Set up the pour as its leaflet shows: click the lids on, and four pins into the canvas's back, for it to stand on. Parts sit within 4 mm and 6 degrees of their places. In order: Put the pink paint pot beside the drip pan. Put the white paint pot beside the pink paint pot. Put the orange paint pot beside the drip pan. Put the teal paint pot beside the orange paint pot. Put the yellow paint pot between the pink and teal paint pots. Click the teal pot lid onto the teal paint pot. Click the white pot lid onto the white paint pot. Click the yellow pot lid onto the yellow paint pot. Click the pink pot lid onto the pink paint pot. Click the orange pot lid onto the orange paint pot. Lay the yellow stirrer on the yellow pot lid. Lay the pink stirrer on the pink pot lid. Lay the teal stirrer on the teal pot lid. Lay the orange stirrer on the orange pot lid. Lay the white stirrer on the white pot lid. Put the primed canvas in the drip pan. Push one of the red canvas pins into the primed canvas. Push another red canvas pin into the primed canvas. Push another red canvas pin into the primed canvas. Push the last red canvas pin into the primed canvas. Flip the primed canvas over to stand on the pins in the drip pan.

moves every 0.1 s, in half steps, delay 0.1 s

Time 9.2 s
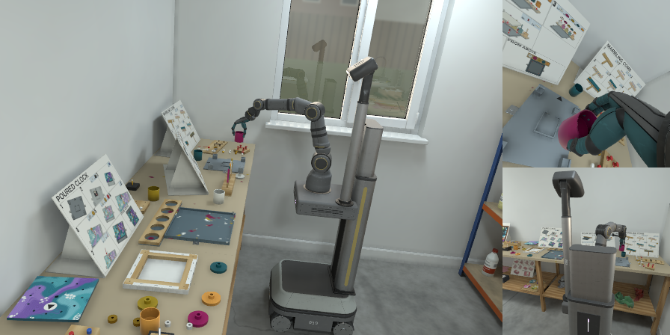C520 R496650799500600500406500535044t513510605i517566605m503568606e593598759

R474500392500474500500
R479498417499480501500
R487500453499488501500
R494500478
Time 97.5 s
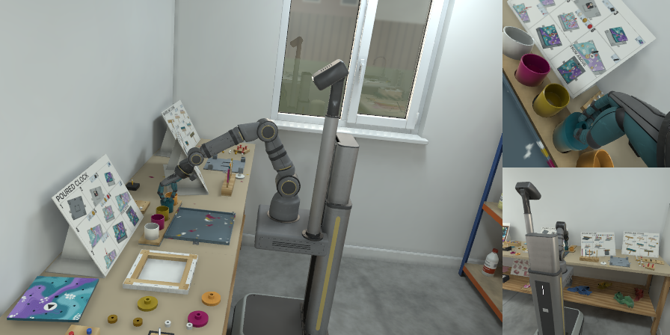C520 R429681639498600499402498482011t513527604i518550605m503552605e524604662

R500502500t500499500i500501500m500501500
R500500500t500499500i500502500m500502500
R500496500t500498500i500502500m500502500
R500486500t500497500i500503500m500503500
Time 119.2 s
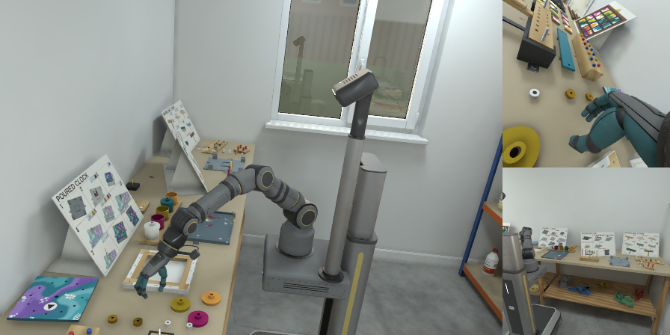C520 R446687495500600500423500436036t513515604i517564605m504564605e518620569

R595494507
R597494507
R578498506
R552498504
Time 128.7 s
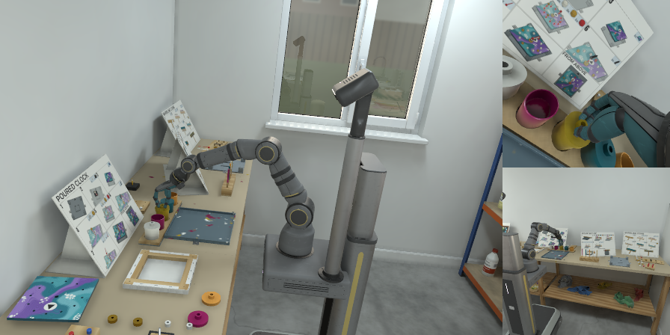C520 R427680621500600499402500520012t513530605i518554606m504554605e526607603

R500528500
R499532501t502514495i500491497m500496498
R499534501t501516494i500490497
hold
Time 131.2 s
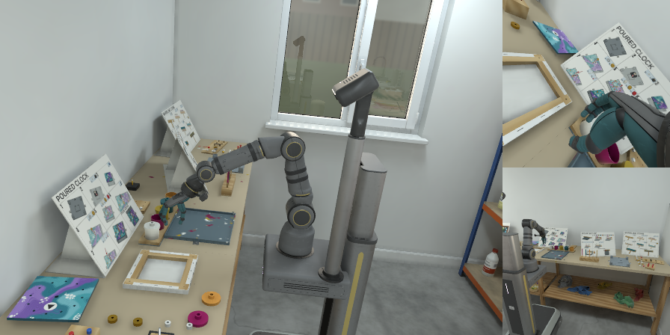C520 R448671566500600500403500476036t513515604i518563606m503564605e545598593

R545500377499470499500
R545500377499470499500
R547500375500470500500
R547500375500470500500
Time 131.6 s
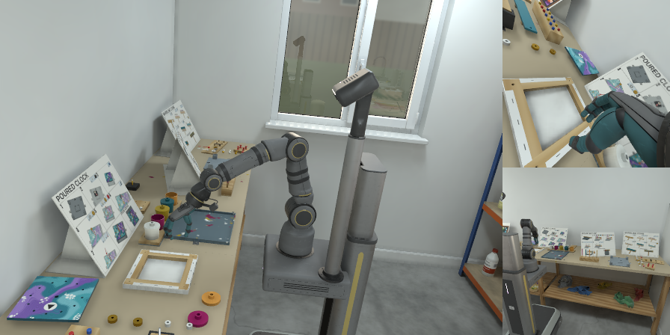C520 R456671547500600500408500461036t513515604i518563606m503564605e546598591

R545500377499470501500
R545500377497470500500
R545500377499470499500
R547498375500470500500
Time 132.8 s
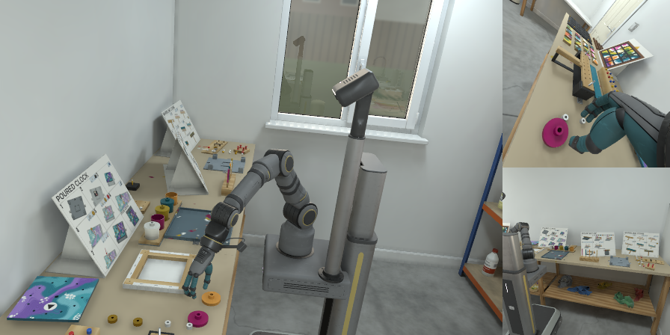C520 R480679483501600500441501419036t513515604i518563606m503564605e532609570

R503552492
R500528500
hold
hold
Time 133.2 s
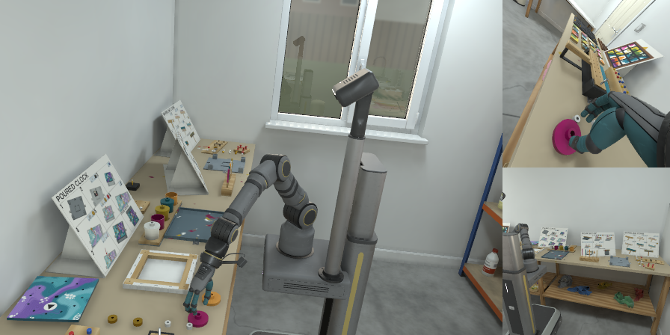C520 R481686481500600500442500418036t513515604i518563606m503564605e530611568

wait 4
R498498504
hold
hold
hold
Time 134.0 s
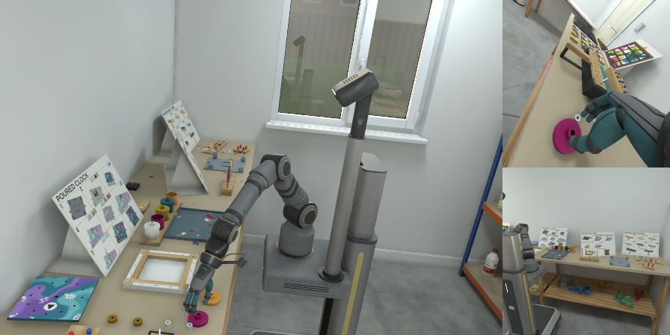C520 R481686482500600500442500418036t513515604i518563606m503564605e530611568

R497522505
R494542508
R495548507
R497534505
R500518503
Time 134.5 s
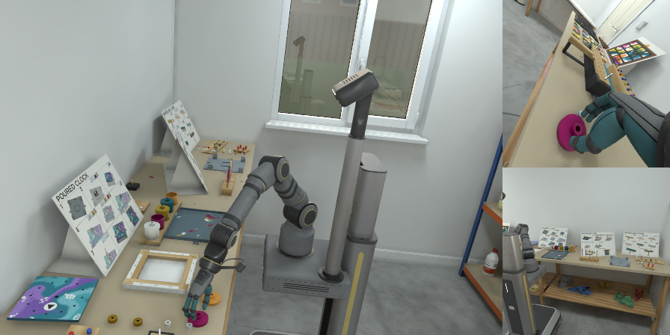C520 R480692482500600500442500418036t513515604i518563606m503564605e529612567

R500508503
R500504503500502500500
Ri500501499
hold
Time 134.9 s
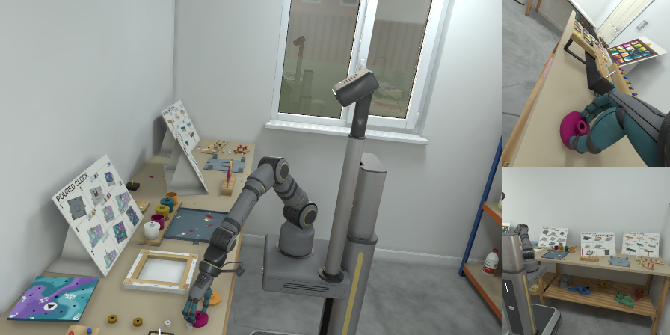C520 R480694482500600499442499419036t512515604i518563606m503564605e529612566

hold
Rt500501500
Rt500503500i500498500m500497500
Rt500505500i500496500m500495500
hold
Ri500496500m500495500
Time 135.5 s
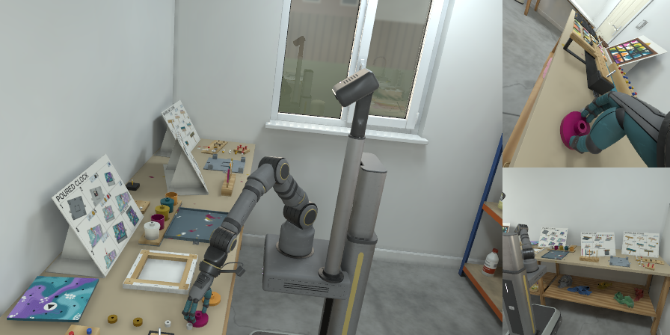C520 R480694482500600500442500419034t512515604i518562605m503562605e529612566

Rt500505500i500497501m500495500
Ri500497501m500495500
Rt500505500i500496500m500495500
Rt500506500i500494500m500495500
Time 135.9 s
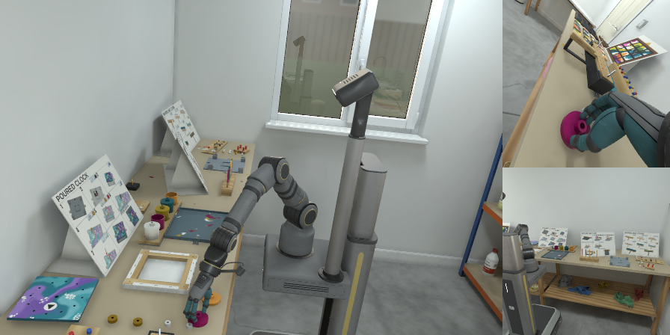C520 R480694482500600500442500419026t512518605i518558606m503555605e529612566

Ri500494500m500495500
Rt500506500i500494500m500495500
Rt500507500i500494500m500495500
Rt500508500i500493500m501500500
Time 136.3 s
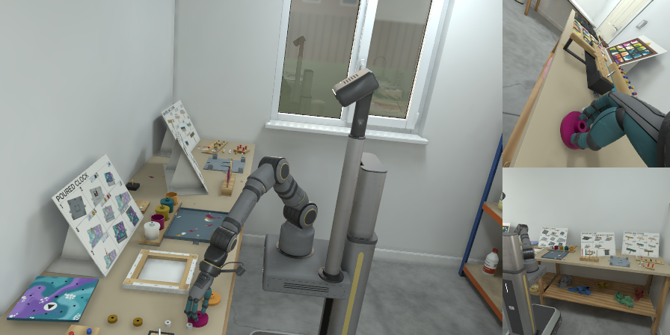C520 R480694482500600500442500419020t512520605i518553606m503551606e529612566

Rt500508499i500498499
Rt500509499m500501499
Rt501507498i500493498m500496499
Rt501511497i499489497m500494498
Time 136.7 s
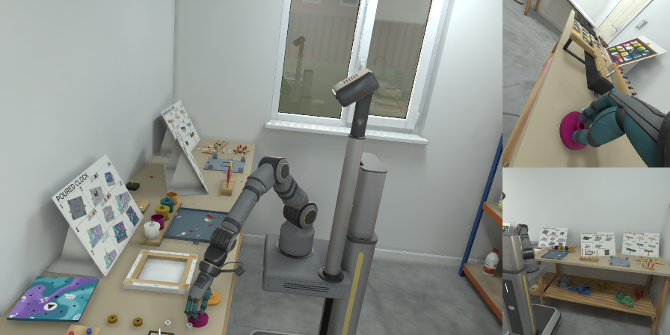C520 R480693482500600500442500419014t512525605i518552606m504551605e529612566

Rt502515495i499485496m500492498
Rt502516495
Ri499488496m500495498
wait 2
R500470503
R498432504
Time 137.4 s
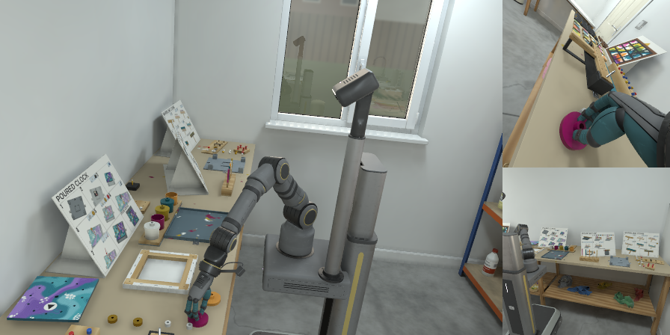C520 R480693482500600499442499419011t512525605i518550606m503548605e529612566

R494392511500502500500
R489384526500506500500
R475406557500512500500
R461438588500520500500
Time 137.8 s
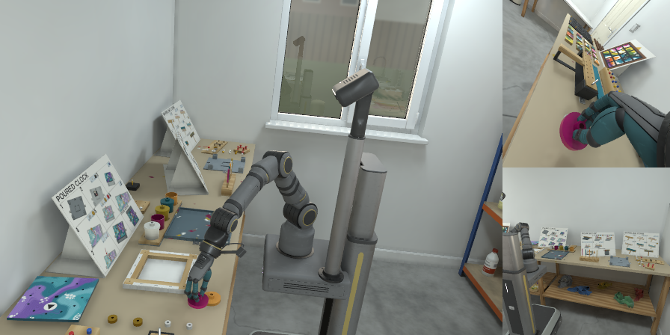C520 R479677485500600500440499420011t512525605i518550606m503548605e532608571

R448470613501526499500
R445486621501528499500
R443496623501528499500
R445498624500528500500
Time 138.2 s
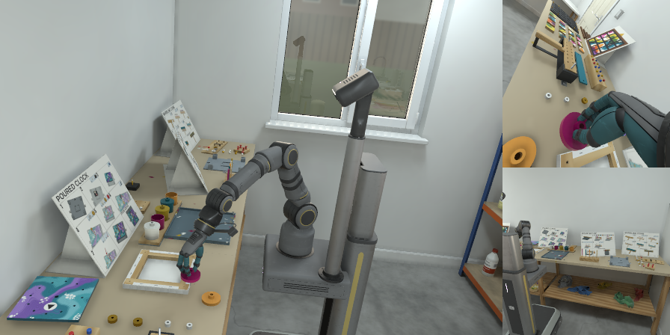C520 R470671504500600500429500430011t513525605i518550606m503548605e536603580

R445500624500530500500
R445500624500530500500
R443498623501530499500
R442500624501528499500
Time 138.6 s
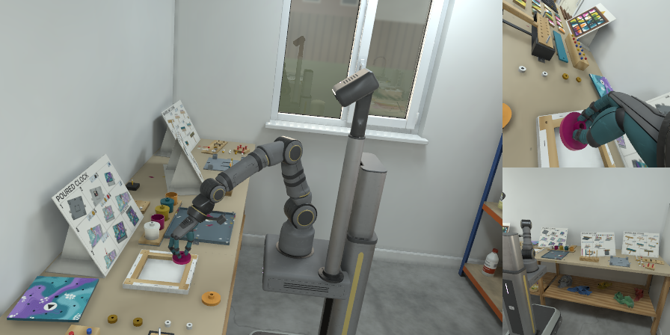C520 R459671528500600499416500446011t513525605i518550606m503548605e541600587

R443498623501528499500
R445500624500528500500i498487495
R446500623500530500500
R445500624500530500500
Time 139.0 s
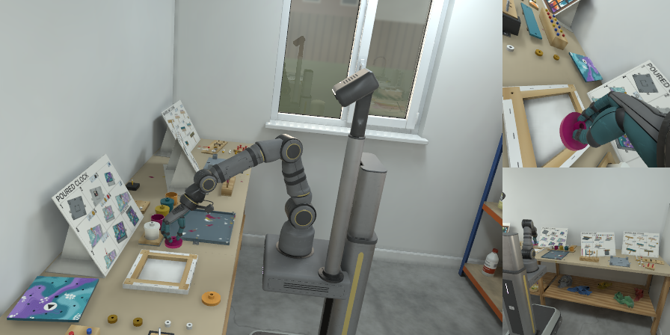C520 R449671550500600499408500461011t513525605i517550606m503548605e541600591

R443500623500530500500
R443500623501528499500
R443498623501528501500
R445498621501528501500
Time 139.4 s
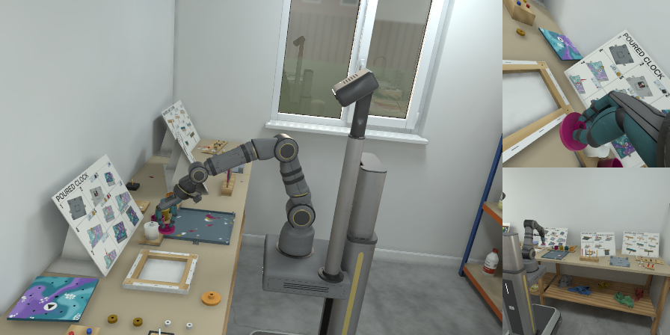C520 R440671568501600500403501476011t513525605i517550606m503548605e538600593

R445500624501530501500
R445500621500530500500
R447500614500528500500
R453500604500524500500
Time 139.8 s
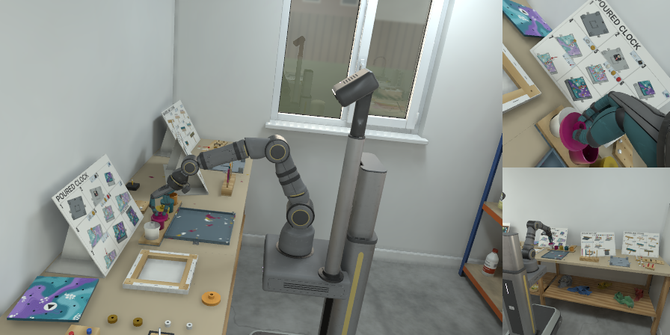C520 R430671590501600500400501494011t513525605i517550606m503548605e532603596

R466500579501518501500e472518522
R477500553501512501500t500516495
R489498526
R495500512
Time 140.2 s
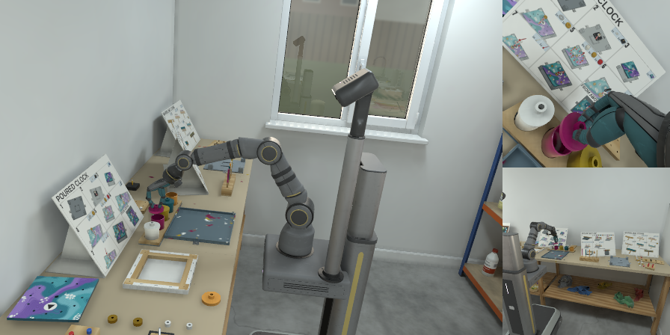C520 R424671603500600500400500505011t512525605i517550606m503548605e526607601

hold
Rt501512496i500490496m501498499
Rt502512497
R500498500
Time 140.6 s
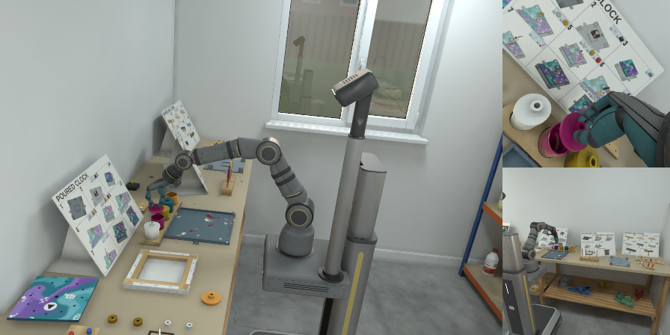C520 R423671604500600500400500505012t511524605i517549606m503548605e526607601

Ri500491497
hold
hold
R500500500
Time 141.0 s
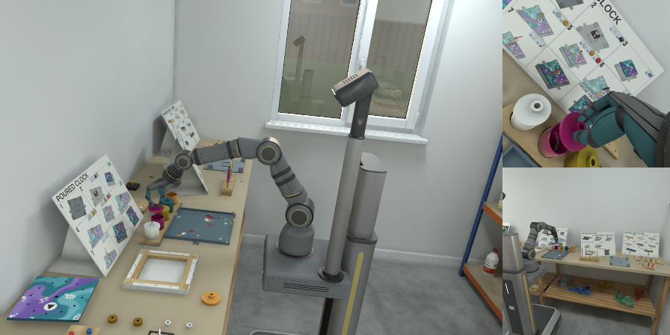C520 R423671604500600500400500505012t511525605i518550606m504549605e526607601

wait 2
R509518498
R514534495497502500500t503512497
R516540494
R509530498
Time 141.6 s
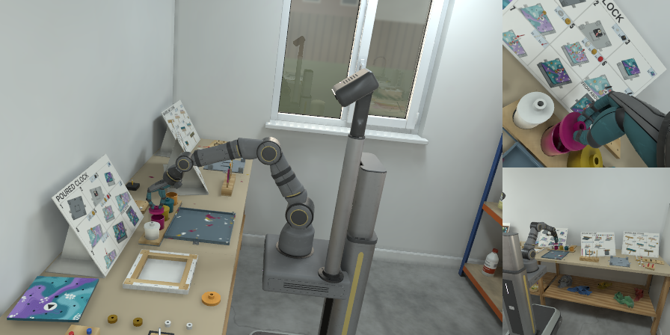C520 R425675603500600499400500505012t511524605i518550606m504549605e527606601

R503518500
hold
hold
Rt503513496i499490497
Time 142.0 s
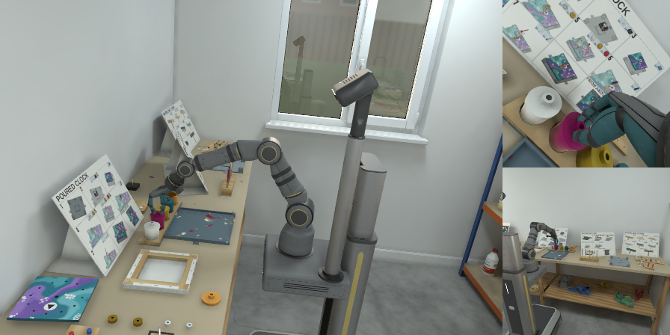C520 R426678603500600499400500506012t512524605i518550606m504549605e526607601

hold
Rt503514496
Ri499489496m500496499
R501500501
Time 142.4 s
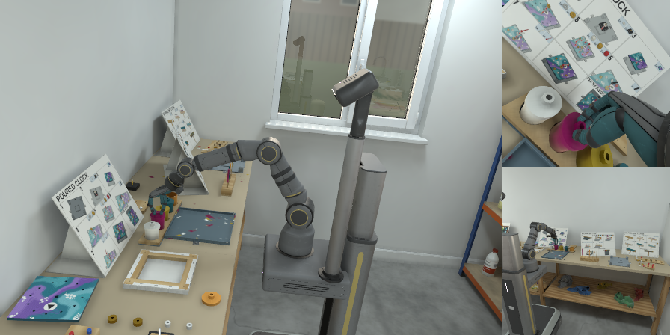C520 R426678603500600499400500506012t513525605i518550606m504549605e526607601

R501506501499500501500t502512497i499490497m500497499
R500512503
R500516503
R500520503
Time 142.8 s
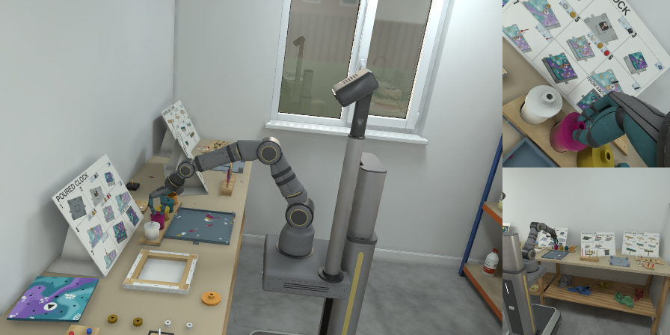C520 R426679603499600498400499506012t513524605i518549606m504548606e526607601

R501528501500500500500t502515496i499491496m500497499
R501534501t502517495i499490496
R501538501t501518494i499490496m500496498
R501540501
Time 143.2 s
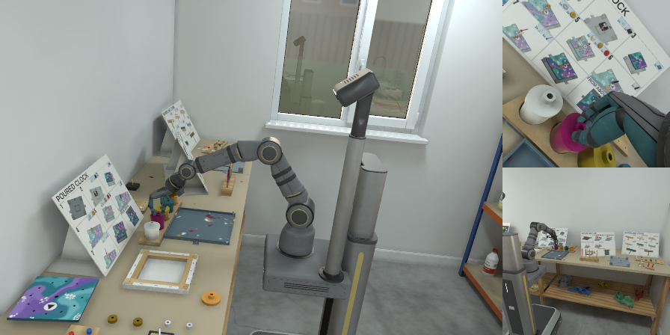C520 R426679603497600498400497506012t513523605i518547605m504547605e526607601

R501534501m500496498
hold
hold
R501520501t501508498i499495498m500498499
R501508501t500501500i500500501m501500500
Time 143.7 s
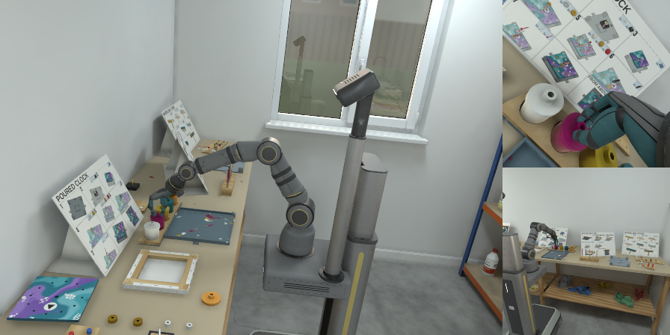C520 R426680603498600498400498506011t512524604i518548606m503548605e526607601

R500504500t500499500i500501500m500501500
R501500501t500498500i500502500m500502500
R501498501t500498500i500503500m500502500
R501488499500498500500t500497500i500503500m500503500
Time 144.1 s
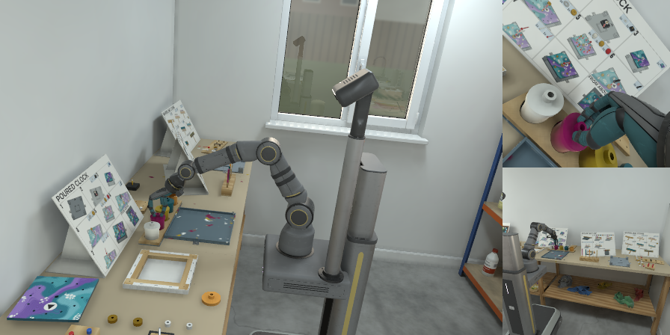C520 R426680603499600498400499506015t512523605i518550606m503550605e526607601

R506460489500496500500t500492500i500512499m500510500
R517436474500492500500t500491500i500514499m500512500
R537444443500484500500t501494500i499511499
R556470413500476500500t501498500i499505500
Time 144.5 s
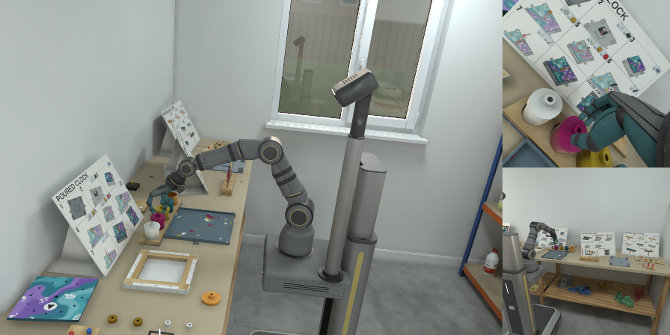C520 R427673600499600498400499503033t512515605i518561605m503560605e531604600

R569492391500470500500
R572500385500468500500
R573500384501468499500
R573500384500468497500
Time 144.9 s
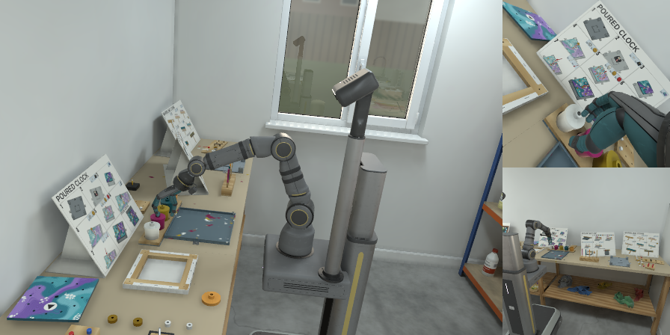C520 R439671582499600499401498485037t513515605i518564605m503563605e541600596

R572500385500468497500
R572500385499468499500
R572500385500468500500
R572500385500468500500
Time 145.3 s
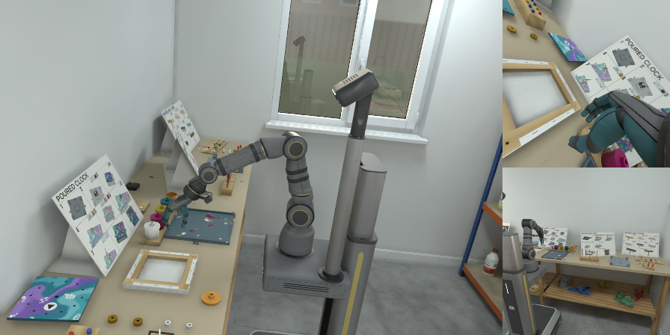C520 R453671561499600499406499466036t513515605i518564605m503563606e548598593

R572500385500468500500
R572500385499468499500
R572500385499466499500
R572500385500466497500
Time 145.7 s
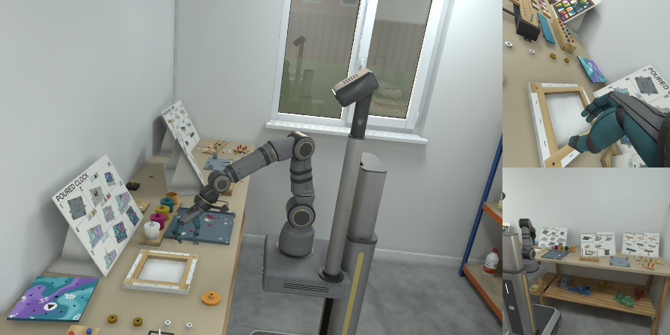C520 R466671540499600499414499448036t513515605i518564605m503563605e552597591

R570500386500468500500
R570500386500468500500
R570508386500470500500
R567522392499470499500
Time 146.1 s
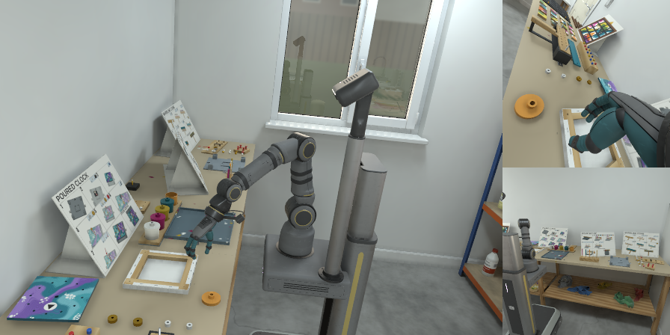C520 R479671520499600500427499432036t513515605i518564605m503563606e551597588

R553552415499476499500
R534574445499484499500
R517574474500492500500
R506554489
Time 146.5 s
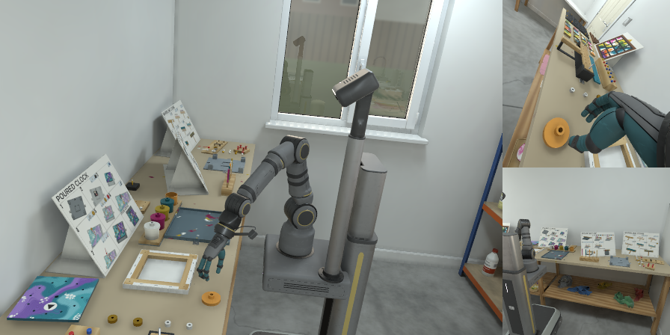C520 R488681506500600500436500423036t513515605i518564605m503564605e543600584

R501528499
R499512501
hold
hold
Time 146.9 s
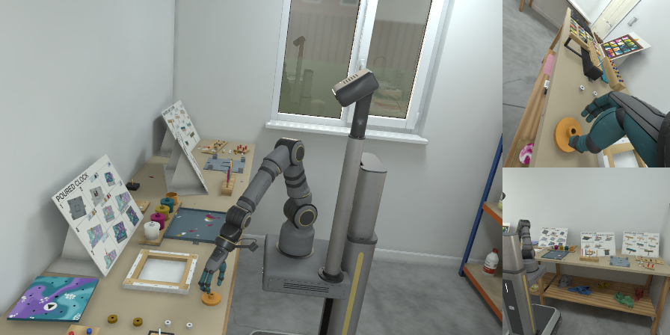C520 R488686505500600500437500422036t513515605i518564605m503563605e542600583

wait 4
R498498504
hold
hold
hold
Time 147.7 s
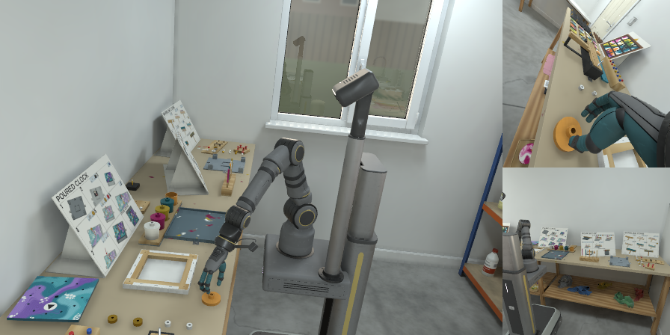C520 R488686505500600500437500422036t513515605i518564605m503563605e542600583

R496522501
R493540501
R494548502
R497534503
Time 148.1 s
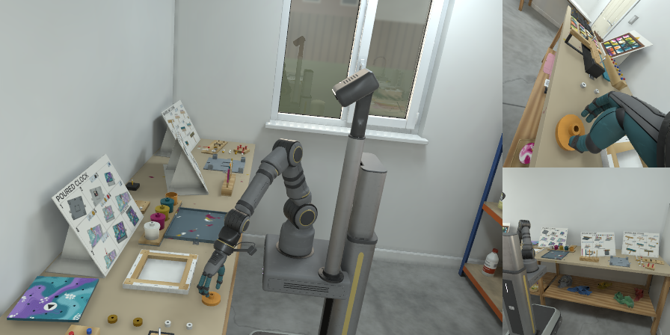C520 R487692505500600500437500422036t513515605i518564605m503563605e539602581

R500518503
R499508501
hold
hold
Rt500505500i500497500m500497500
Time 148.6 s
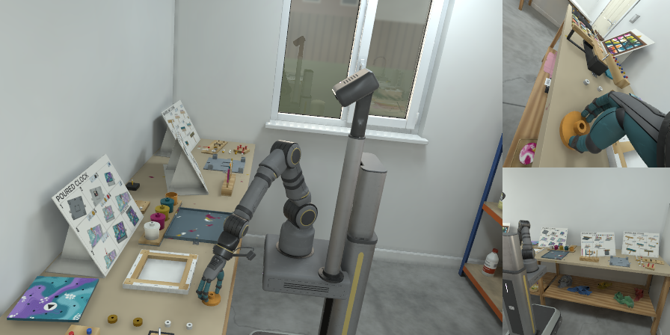C520 R487694505500600500437500422036t513514605i518564605m503563605e539602580

Rt500507500i500495500m500495500
hold
Ri500495500m500495500
Rt500506500i500495500m500495500
Rt500506500i500495500m500495500
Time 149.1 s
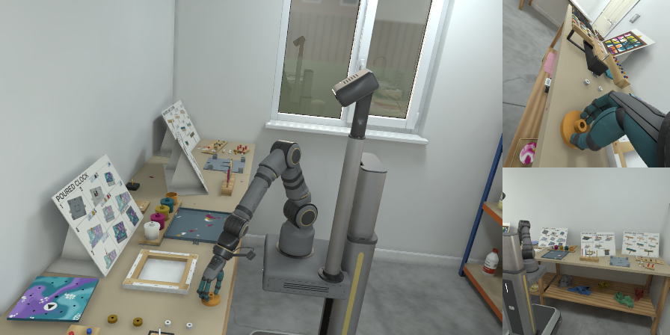C520 R487694505500600500437500422025t513519605i517558606m503557605e539602580

Ri500494500m500495500
Rt500507500i500494500m500495500
Rt500508499i500499500m500495500
Rt500509499m500494500
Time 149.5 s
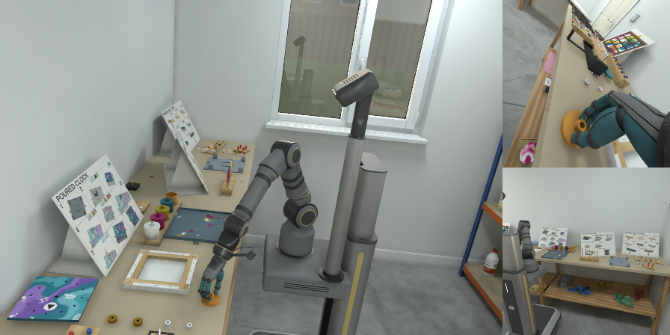C520 R487693505500600500437500422020t513521606i518554606m503552606e539602580

Rt500510499m500500499
hold
Rt500504499i500497499m500497499
Rt501508497i500493498m501494498
Rt501513495i500490497m501492498
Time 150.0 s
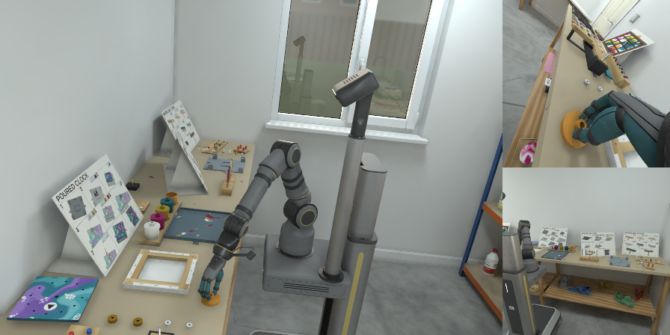C520 R487693505500600500437500422014t513526605i518554606m503551606e539602580

Rt501515495i500490497
hold
Ri499491497
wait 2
R500468503
R501432504
R497394511500502500500
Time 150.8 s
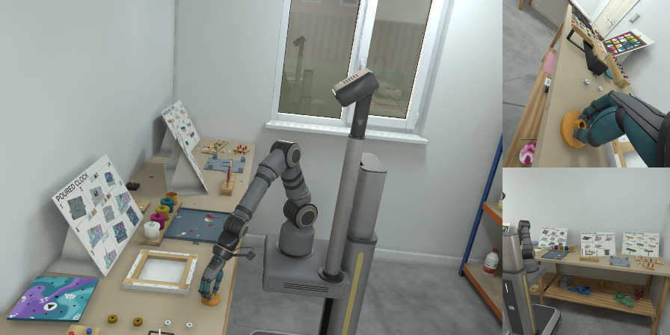C520 R487691505500600500437500422011t513527605i518552605m504549605e540601582

R492386524500506500500
R480406555500514500500
R468436587500522500500
R458468612499526499500
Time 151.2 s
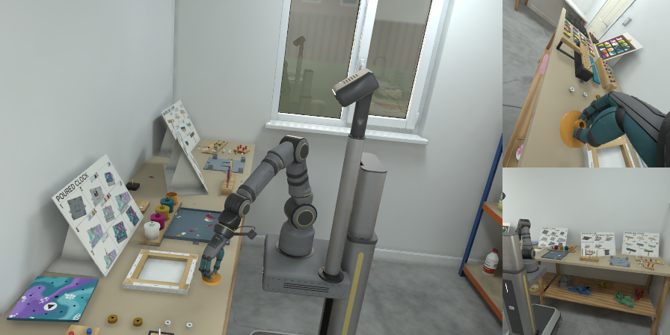C520 R485673511499600500433500426011t513527605i518552605m504549605e550598588

R455486621499530499500
R453496625501530499500
R454500626501532499500
R454500626501530499500
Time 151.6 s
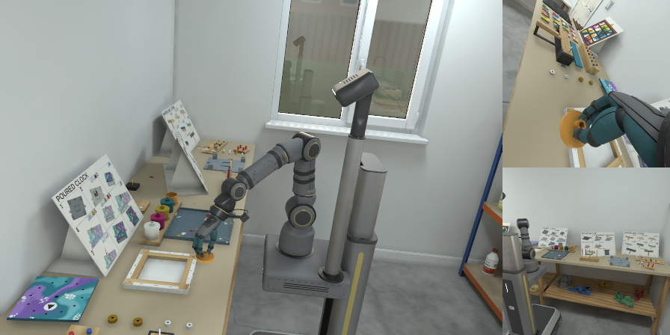C520 R477671532500600499421500439011t513527605i518552605m504549605e558596590

R453500625500530500500
R453500625501530501500
R453500625501532501500
R454500626501532499500
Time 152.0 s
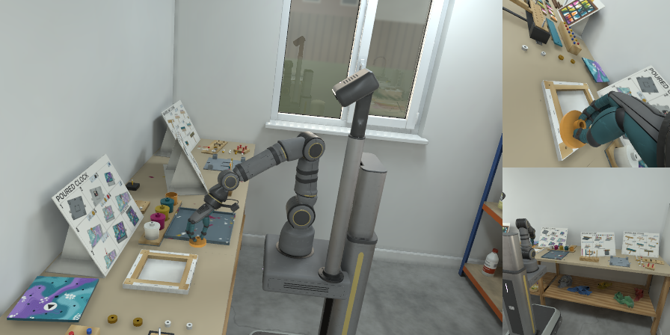C520 R469671554500600499411499455011t513527605i518552605m504549605e560596592

R454500626501530499500
R453500625500530500500
R453500625501530501500t502514495m500495498
R453498625501532501500
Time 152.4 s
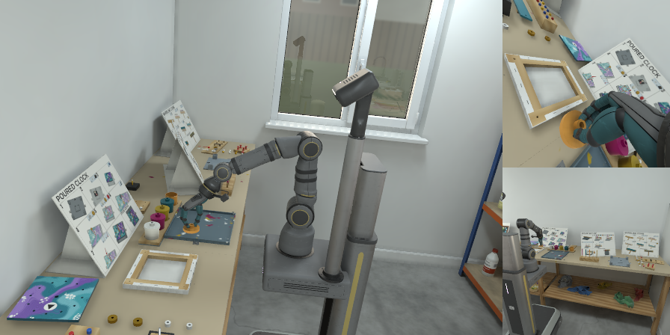C520 R462671573500600499405500470011t513527605i518552605m504549605e558596593

R453500625501532499500
R453500625500532500500
R453500625500530500500
R455500623501530501500
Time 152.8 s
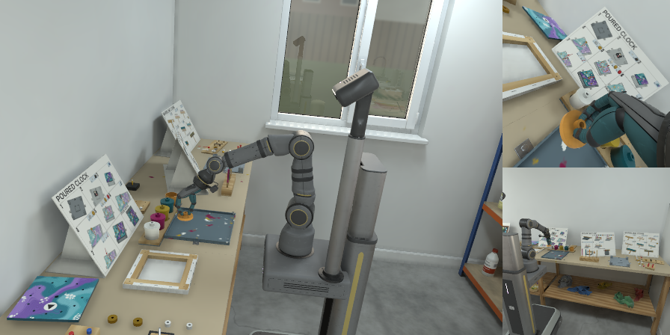C520 R452671597500600499400500491011t513527604i518552605m503548605e550597597

R455500623501530501500
R455500623501532501500
R453500625500532500500
R455500623500530500500
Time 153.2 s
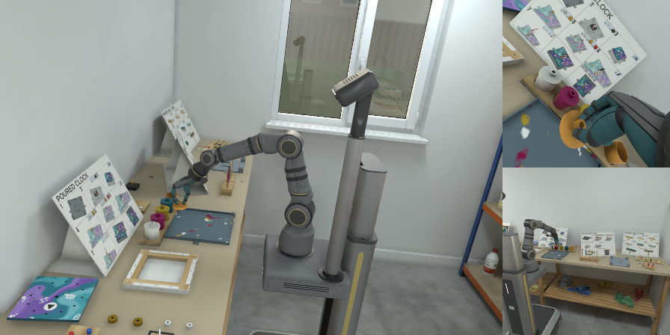C520 R444671619500600499400500510011t513527604i518552605m503548605e541600601

R455500623501530501500
R456500625501530501500
R455500623503530500500
R456500616503528500500
